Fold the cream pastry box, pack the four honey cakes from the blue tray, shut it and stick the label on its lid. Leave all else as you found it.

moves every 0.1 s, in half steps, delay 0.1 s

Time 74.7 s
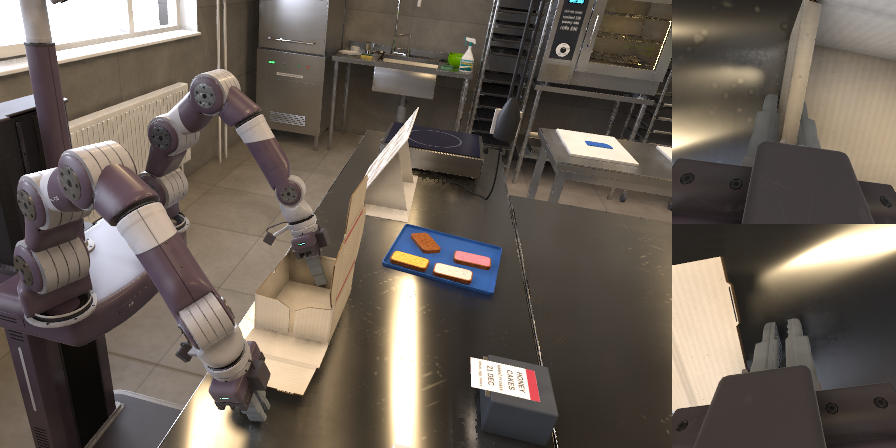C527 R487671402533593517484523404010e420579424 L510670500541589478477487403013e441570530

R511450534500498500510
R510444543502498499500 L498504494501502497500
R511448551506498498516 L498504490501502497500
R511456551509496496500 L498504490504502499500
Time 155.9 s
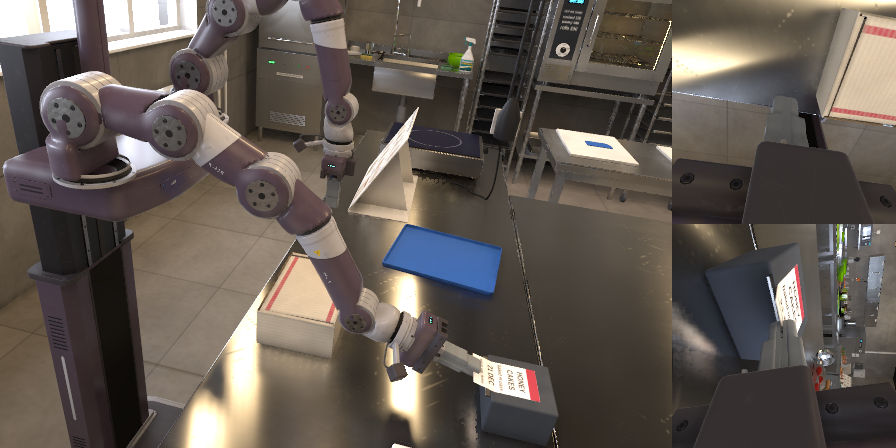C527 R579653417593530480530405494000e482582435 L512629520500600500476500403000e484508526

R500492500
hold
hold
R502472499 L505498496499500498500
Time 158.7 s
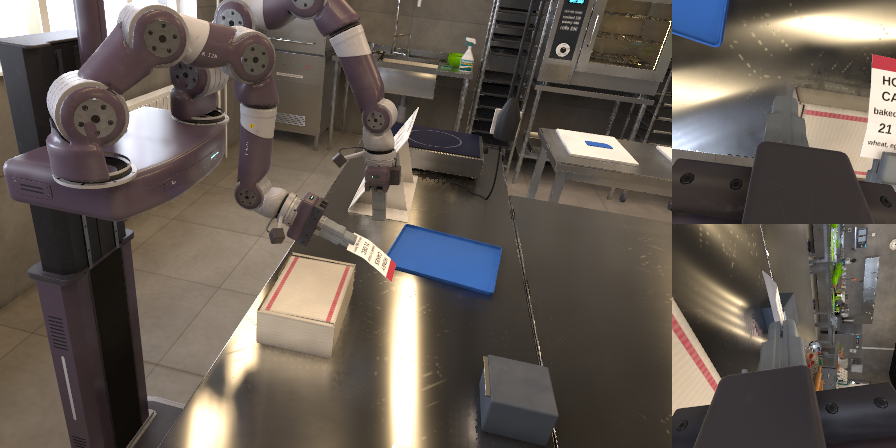C527 R523627475593531478530405493000e464541484 L539627503513599496477499403000e490515519

B485496502
L496496500 B470491503
B457487504
B450486505
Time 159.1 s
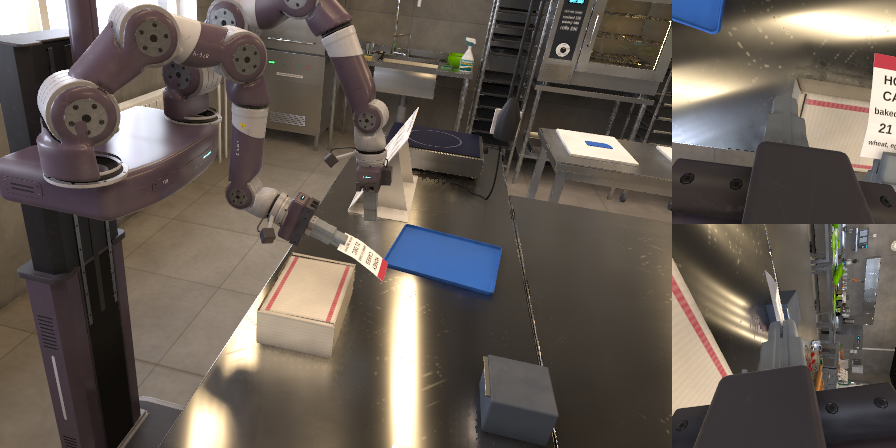C527 R516628475593531479531405494000e457541484 L531628504512599496477498403000e483515519

B450486505
B457488504
R510504498500500500500 B470491503
B486496502
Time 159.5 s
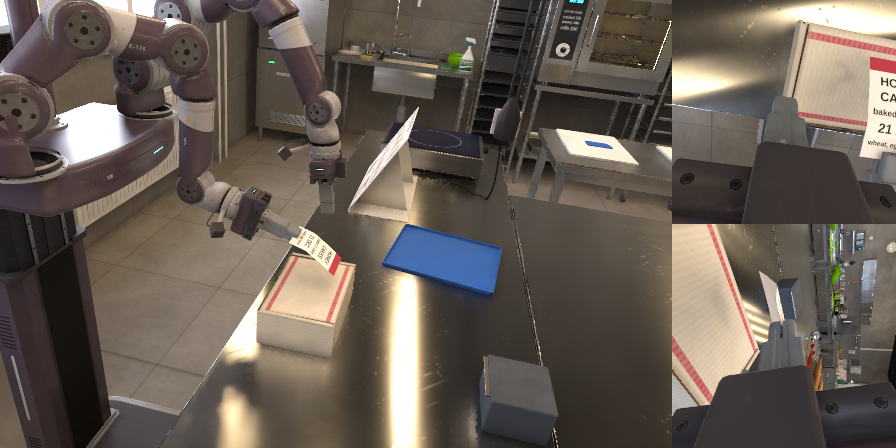C527 R493626476593530480529405494000e436541484 L508626504514599496479499402000e462515519

R513506499
hold
hold
hold
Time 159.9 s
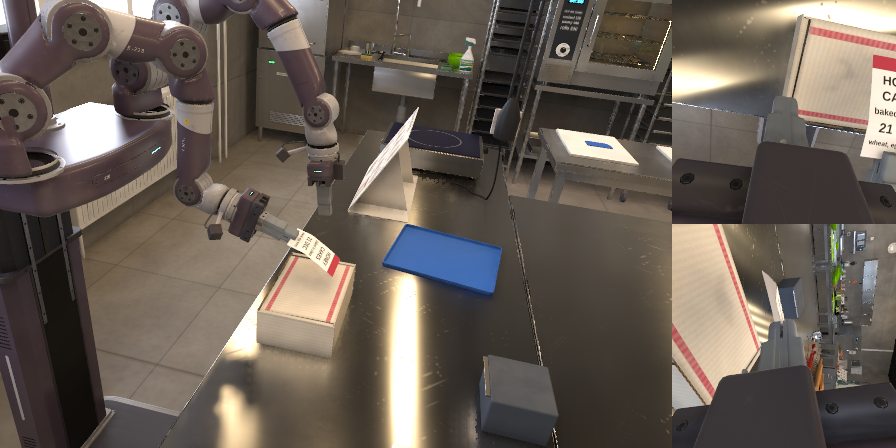C527 R494628476593531480530405494000e433542484 L508627505513599496479499402000e459515519

hold
hold
hold
hold
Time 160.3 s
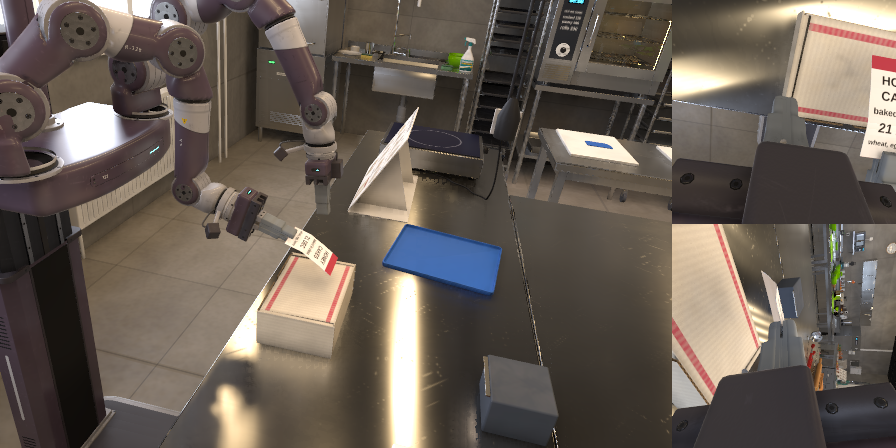C527 R492627476593530480530405494000e433541484 L507627505513599496479499402000e459515519

hold
hold
R502536495
R508574493
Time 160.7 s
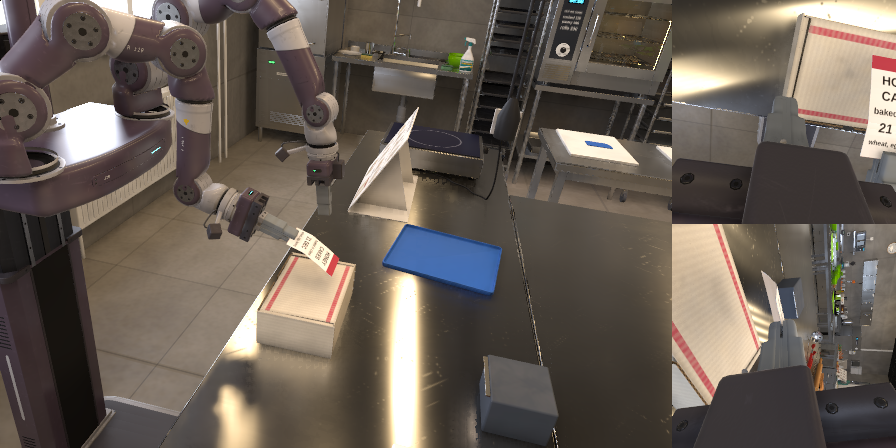C527 R493628476593530480530405494000e433542484 L507627505513599496479499402000e459515519

R503584492
R494574496 L502502493
R487564499 L507516467
R483550500 L513534437498500501500
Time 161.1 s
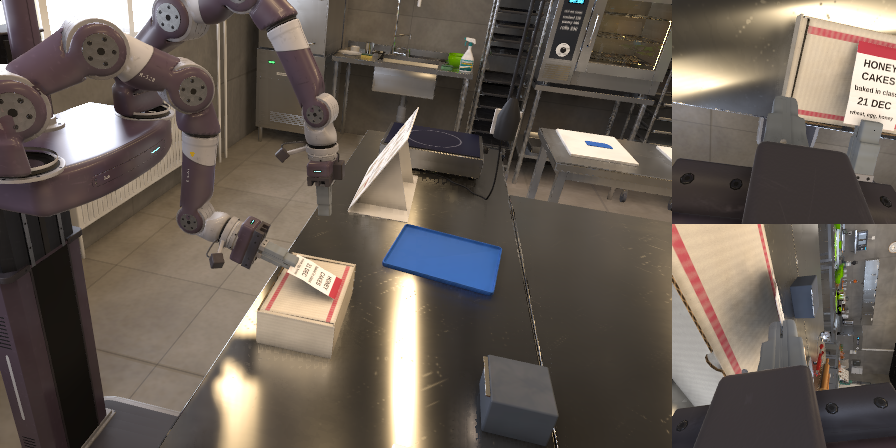C527 R494645475593530480529405494000e436557484 L508627503513599496479499402000e459515519

R487528501 L521548413497500499500
R496510500 L525558401497500499500
L523564397497500499500
L516568402495500498500
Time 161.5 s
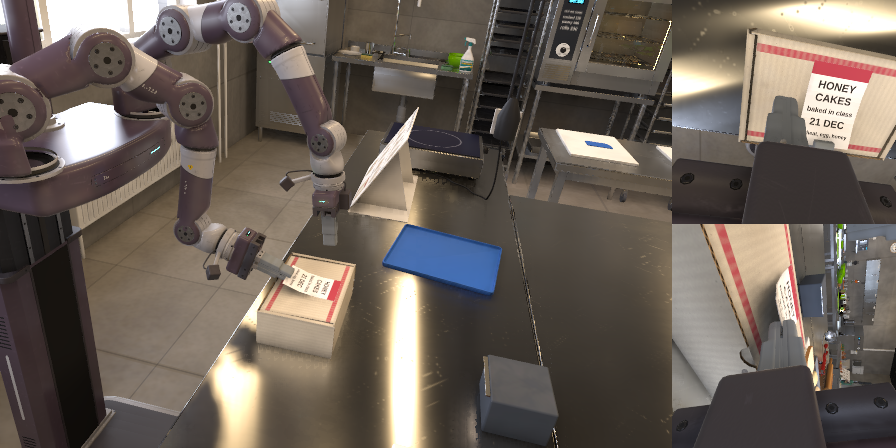C527 R492651475593530480530405494000e435565485 L512639485512599495479498402000e463527509

L504566419
L495558442
L492542469
L496526489497500499500
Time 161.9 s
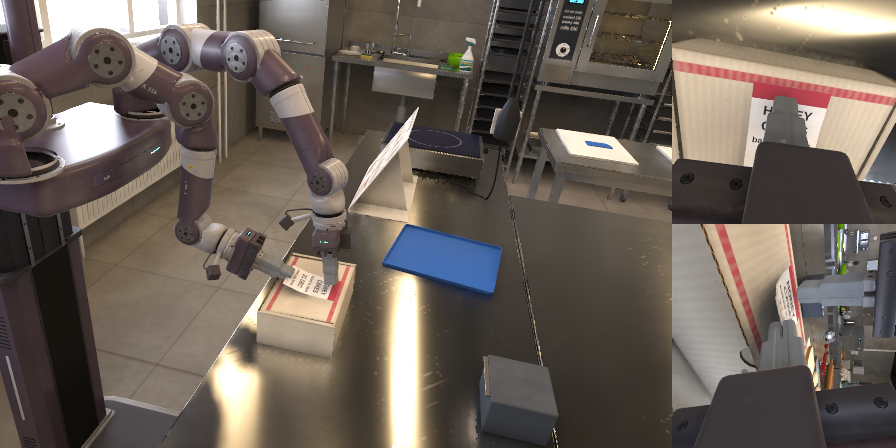C527 R492650475593530480530405494000e435564485 L513652470512599494479496402000e465544499

L497512499
hold
hold
hold
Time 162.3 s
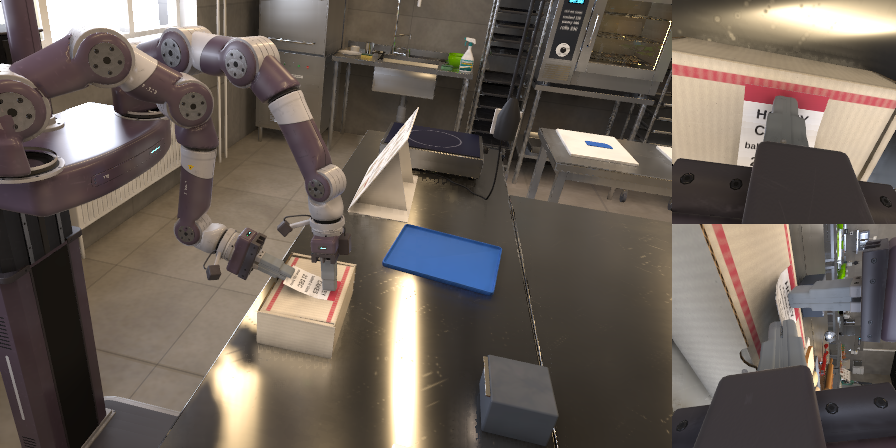C527 R492650475593530480530405494000e436564485 L513654470513599493479495402000e465546498

hold
hold
Re490498491
R497498499501500502514
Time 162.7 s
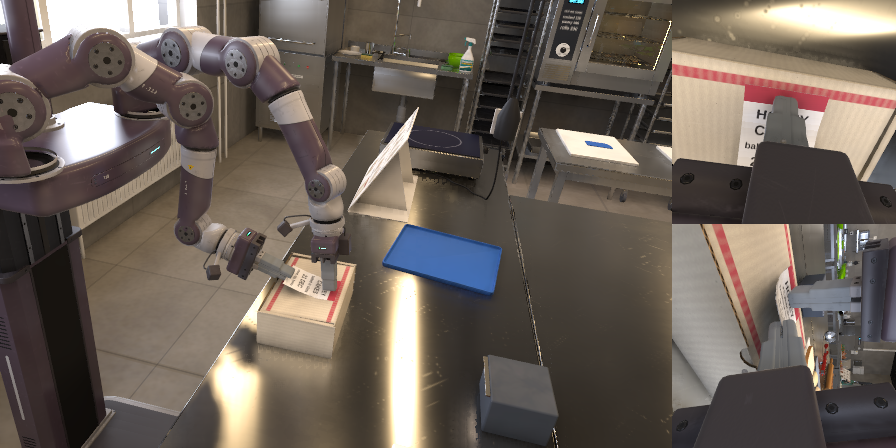C527 R492651475593530480530405494000e436565485 L513654470513599493479495402000e465546498

R494496500
R490494502
R474490505
R458486507e473490514 L496504501
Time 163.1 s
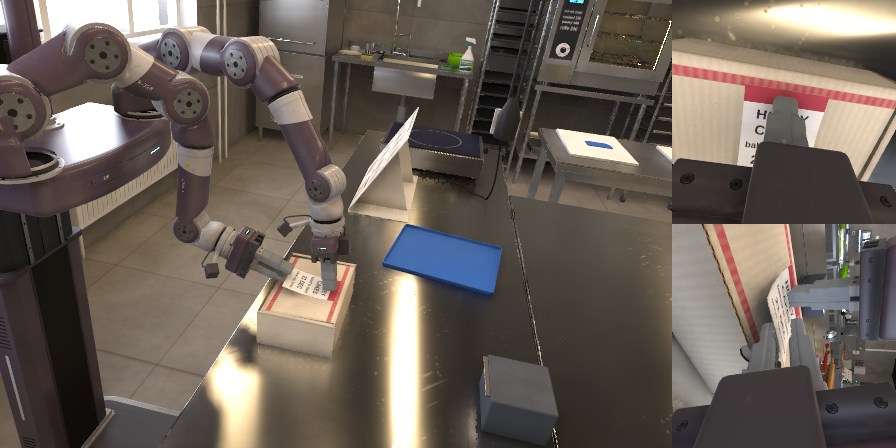C527 R491650475593531480531405494014e434564485 L513654470513599493479495402000e465547498

R455482506 L488492502
R462478502 L476478505
R471474468 L460478507
R475472428 L450492510
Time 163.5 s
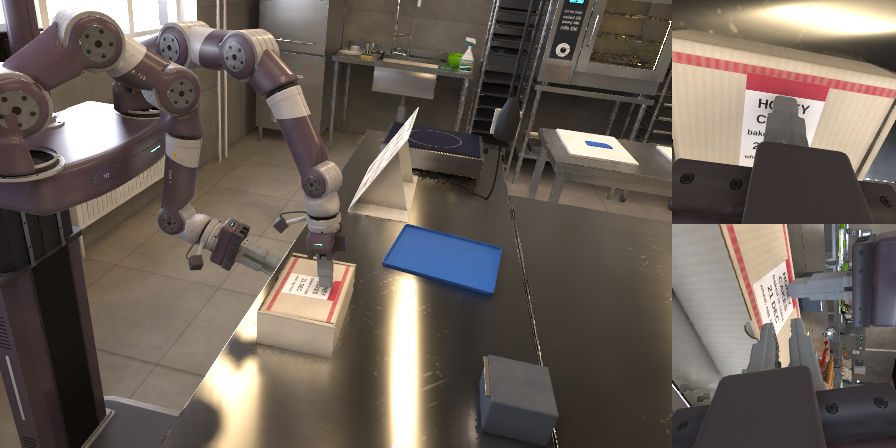C527 R482646476593531481531405494014e429560488 L510651470513599492479495402000e464543498

R478472402 L462514506
R480470390501500497540 L483524500
R485470388501500497540 L494520500
R490470388500500500534 L496504501
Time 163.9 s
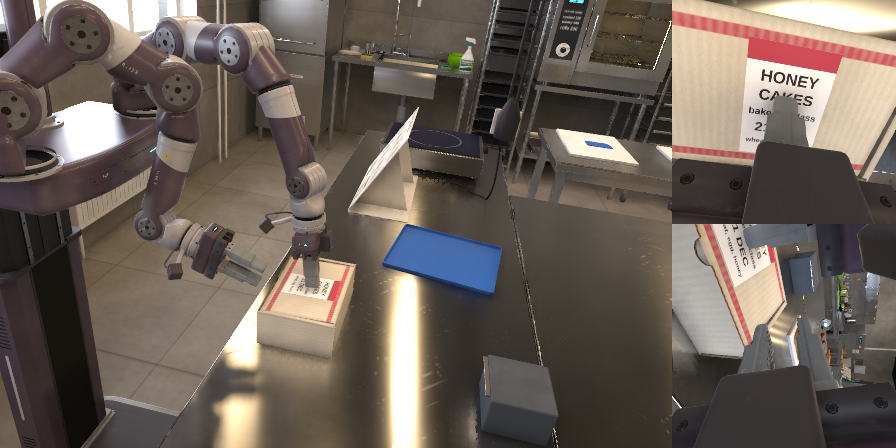C527 R478640455593531481530405493041e434555475 L504654471513599493479495402000e462541497

R494470387 L484490504
R495470391 L471476507
R492472407 L458476507498500501500
R492476428 L450492510
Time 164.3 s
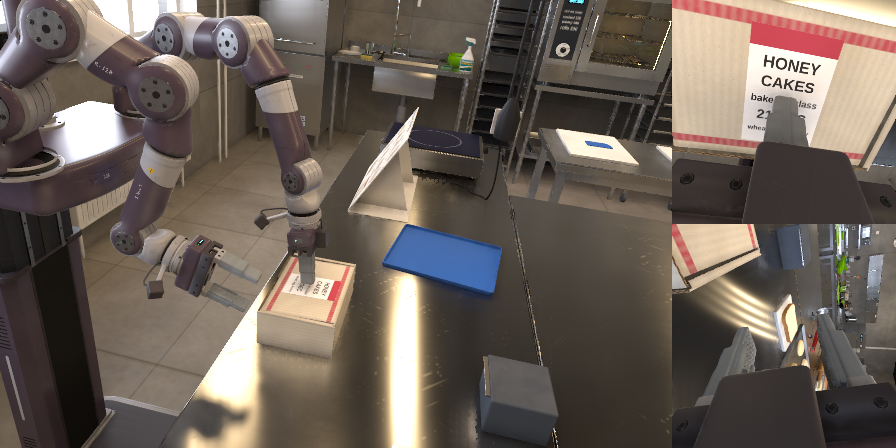C527 R477635435593532481531405494060e439550446 L501652472513599493479495402000e461537497

R495486459 L460514509
R499494485 L481528505
L495522504
hold
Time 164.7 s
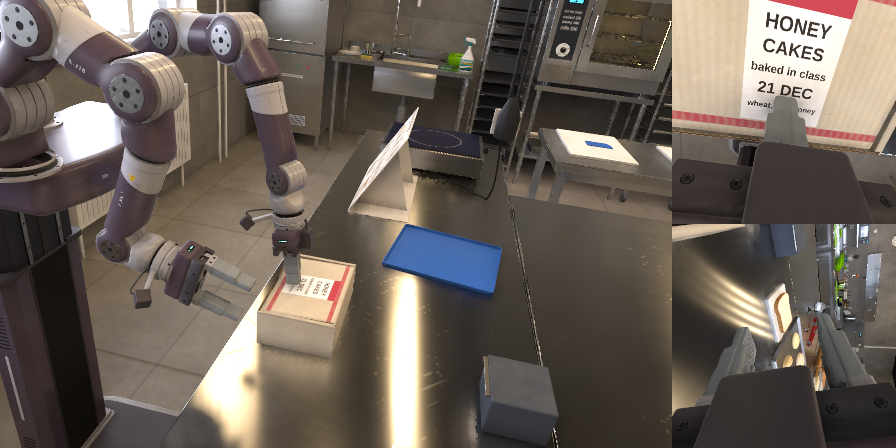C527 R476632424593531481531405494060e437547432 L494654473513599492479495402000e459536497

hold
hold
hold
R501498502
R503498503
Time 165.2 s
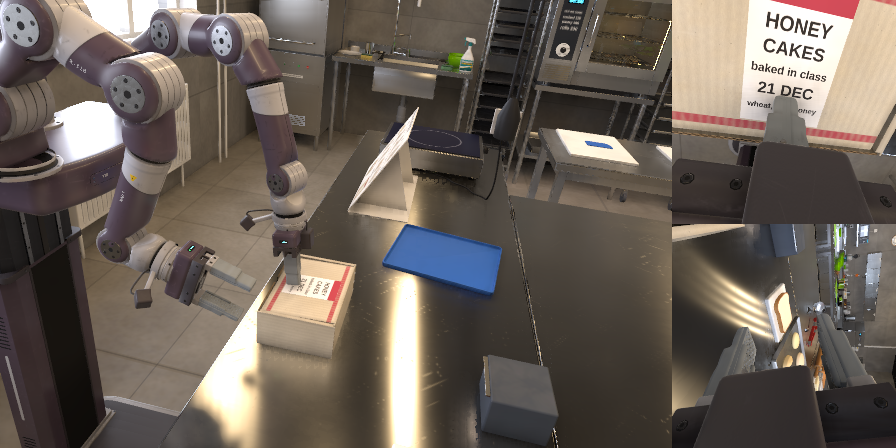C527 R476632424593531481531405494060e437547432 L494654473512599492479495402000e459537497

hold
hold
R499500503
hold
L500502504499500498540
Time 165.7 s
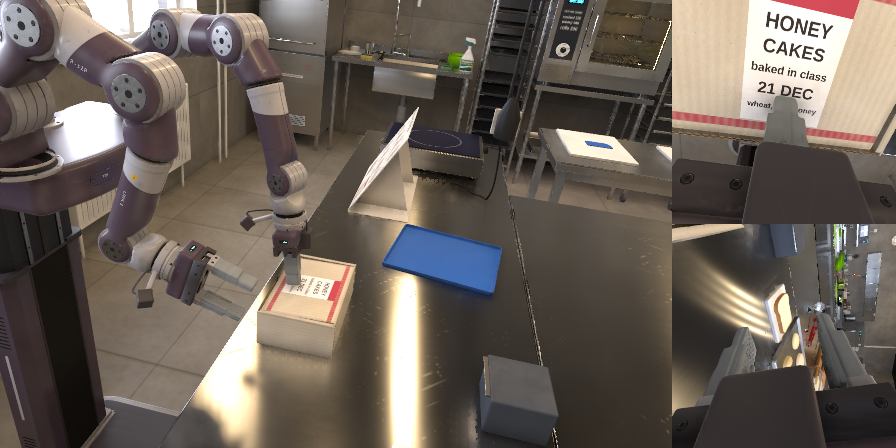C527 R477632424593531481531405494060e437547432 L494654473512599492479495402000e459537497

L500476506499500498540
L500444517500500500540
L503430548502500499520
L502438585504500499500
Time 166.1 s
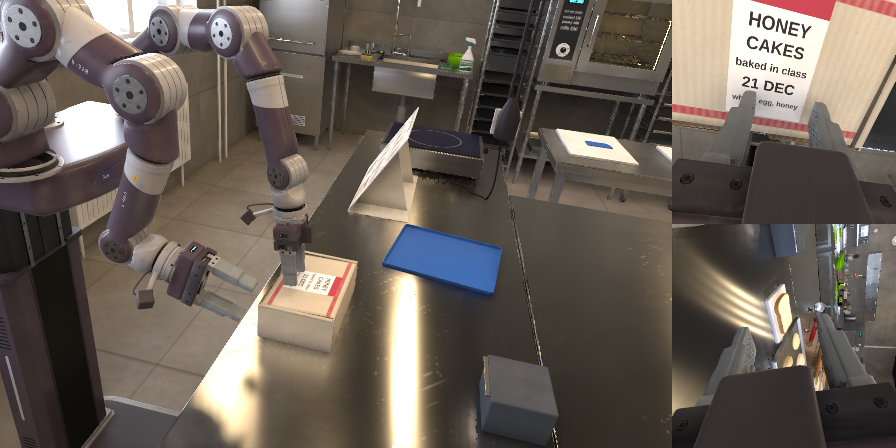C527 R477632424593531481531405494060e437547433 L494649475513599492479494402052e458532498

L502448608504500499500
L504452612504500500500
L506454611504500500500
L505454609506498500500
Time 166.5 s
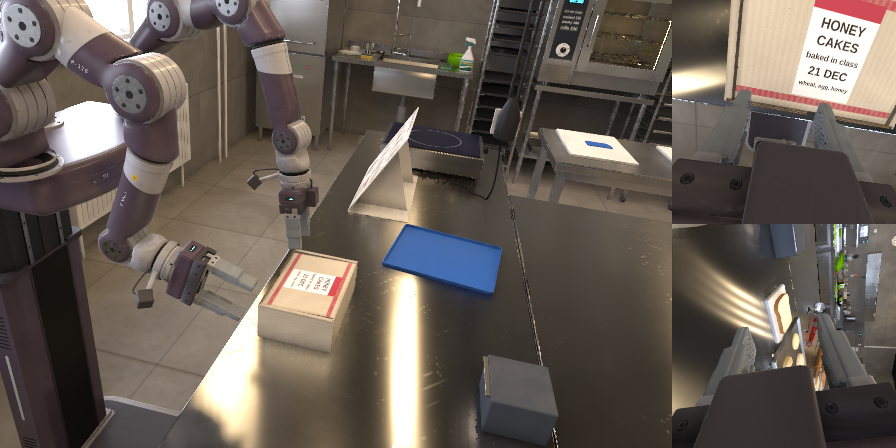C527 R477632425593531481531405494060e437547433 L495638494514599494479497402059e458519511

L503460597
L501468577504500500500
L500482545
L500492517
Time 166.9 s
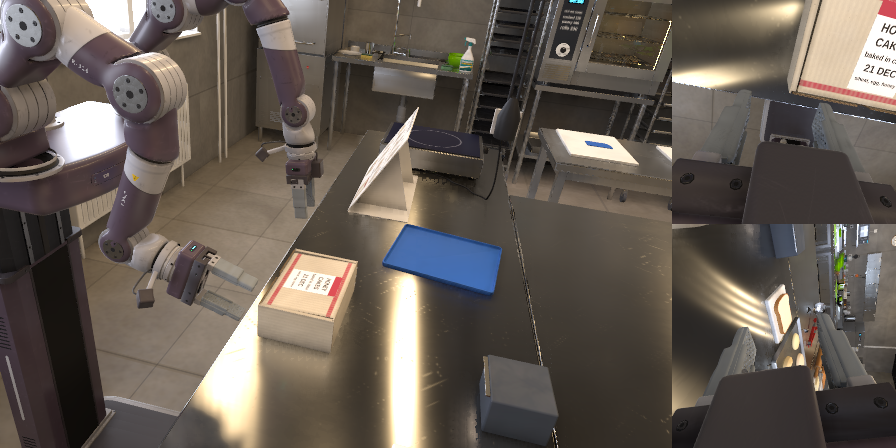C527 R477632425593531481531405494060e437547432 L497630514514599496479499402059e456512524

hold
hold
L498498501
hold
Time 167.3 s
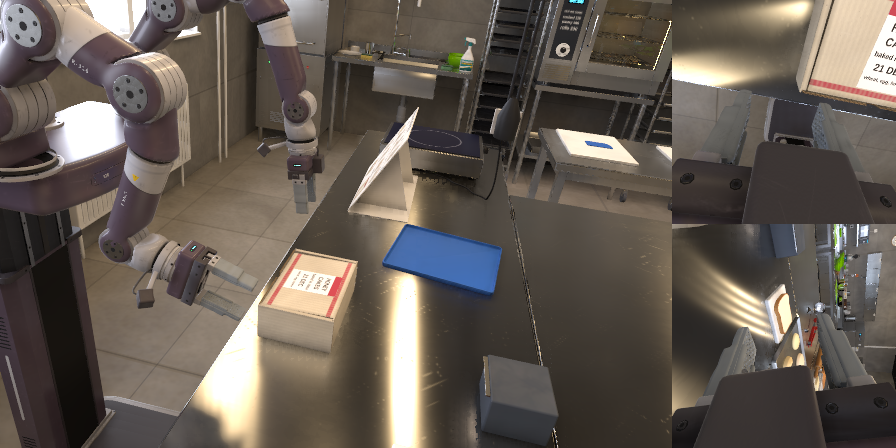C527 R477632425593531481531405494060e437547433 L497629516514599497479500402059e456511525

hold
L499498503
hold
hold
hold
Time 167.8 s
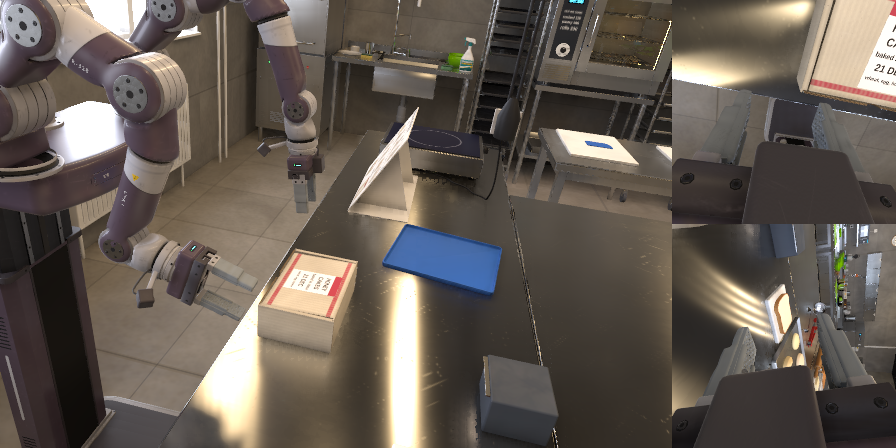C527 R477632425593531481531405494060e437547433 L497629517514599497479500402059e456511525

hold
hold
hold
hold
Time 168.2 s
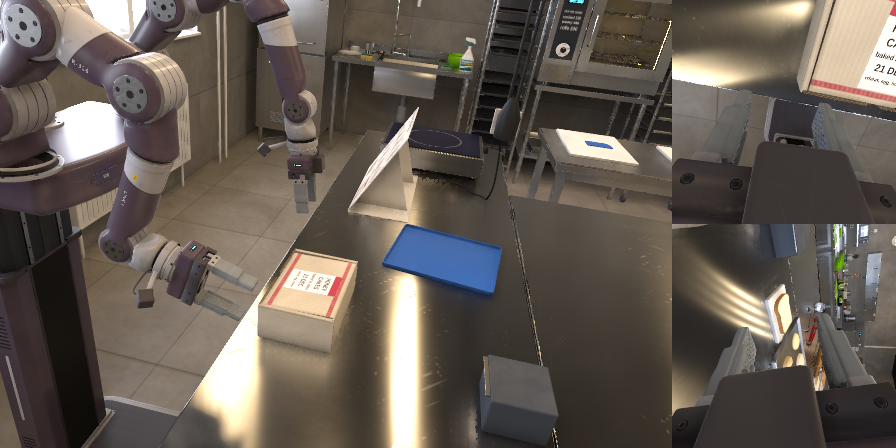C527 R477632425593531481531405494060e437547433 L497629517514599497479500402059e456511525

hold
hold
hold
hold
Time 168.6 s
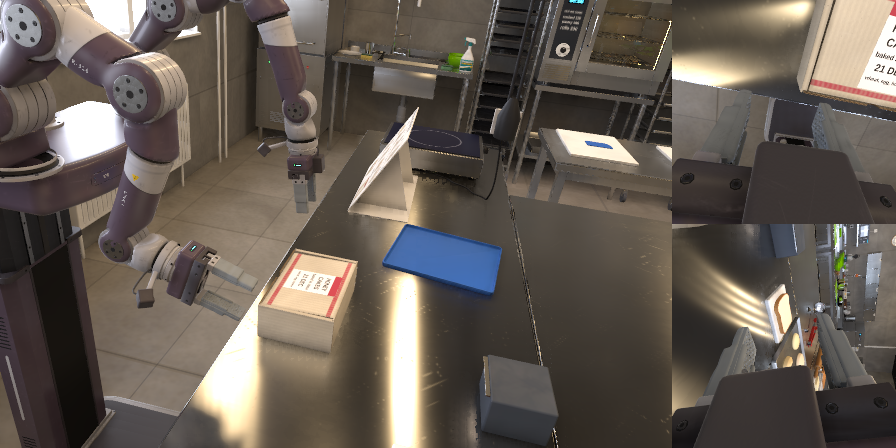C527 R477632425593531481531405494060e437547433 L497629517514599497479500402059e456511525

done
